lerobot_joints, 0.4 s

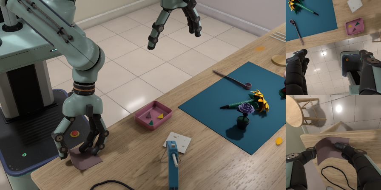R joints -27 64 -7 67 -58 66 -61, 743 -33 29, 24 -28 -93, 5 96 -27, 54, tips 0 -52 177, 15 12 177, -15 37 177. L joints -4 28 -16 77 -38 86 58, 629 383 228, 0 0 -100, 0 -100 0, 152, tips 0 92 177, 15 -91 178, -15 -91 178. Torso joints 402. Camera 1375 -238 745, -65 43 -62, 55 84 1
{"right_j1.pos": -27.0, "right_j2.pos": 64.4, "right_j3.pos": -7.5, "right_j4.pos": 67.4, "right_j5.pos": -57.7, "right_j6.pos": 66.0, "right_j7.pos": -61.1, "right_grip.pos": 36, "right_thumb_x.pos": 0.0, "right_thumb_y.pos": -52.3, "right_thumb_z.pos": 176.7, "right_index_x.pos": 15.2, "right_index_y.pos": 11.6, "right_index_z.pos": 177.5, "right_middle_x.pos": -15.2, "right_middle_y.pos": 37.3, "right_middle_z.pos": 177.5, "left_j1.pos": -4.1, "left_j2.pos": 28.4, "left_j3.pos": -16.2, "left_j4.pos": 76.9, "left_j5.pos": -37.8, "left_j6.pos": 86.3, "left_j7.pos": 58.4, "left_grip.pos": 100, "left_thumb_x.pos": 0.0, "left_thumb_y.pos": 92.1, "left_thumb_z.pos": 176.6, "left_index_x.pos": 15.2, "left_index_y.pos": -90.6, "left_index_z.pos": 178.0, "left_middle_x.pos": -15.2, "left_middle_y.pos": -90.6, "left_middle_z.pos": 178.0, "t1.pos": 402.5}

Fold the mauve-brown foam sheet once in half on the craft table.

{"right_j1.pos": -30.7, "right_j2.pos": 59.5, "right_j3.pos": -11.7, "right_j4.pos": 83.1, "right_j5.pos": -68.7, "right_j6.pos": 46.2, "right_j7.pos": -55.3, "right_grip.pos": 37, "right_thumb_x.pos": 0.0, "right_thumb_y.pos": -52.1, "right_thumb_z.pos": 176.7, "right_index_x.pos": 15.2, "right_index_y.pos": 12.1, "right_index_z.pos": 177.8, "right_middle_x.pos": -15.2, "right_middle_y.pos": 39.0, "right_middle_z.pos": 177.9, "left_j1.pos": -4.1, "left_j2.pos": 28.4, "left_j3.pos": -16.2, "left_j4.pos": 76.8, "left_j5.pos": -37.9, "left_j6.pos": 86.3, "left_j7.pos": 58.4, "left_grip.pos": 100, "left_thumb_x.pos": 0.0, "left_thumb_y.pos": 92.1, "left_thumb_z.pos": 176.6, "left_index_x.pos": 15.2, "left_index_y.pos": -90.6, "left_index_z.pos": 178.0, "left_middle_x.pos": -15.2, "left_middle_y.pos": -90.6, "left_middle_z.pos": 178.0, "t1.pos": 402.3}
